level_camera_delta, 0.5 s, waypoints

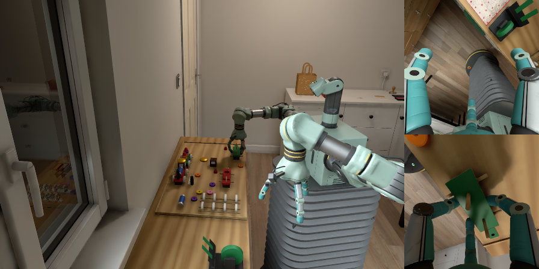R 221 872 1806, 0 100 0, -45 0 89, 50, tips 0 -32 145, 33 19 146, -26 11 145. L 260 566 820, 0 100 0, -93 0 38, 142, tips 0 82 147, 71 -41 147, -71 -41 147. Base. Camera 1697, 0 39 92, 100 0 0

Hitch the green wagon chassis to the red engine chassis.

R486465480500560500484t500508498i481488494m512503498 L500500500 B500500500
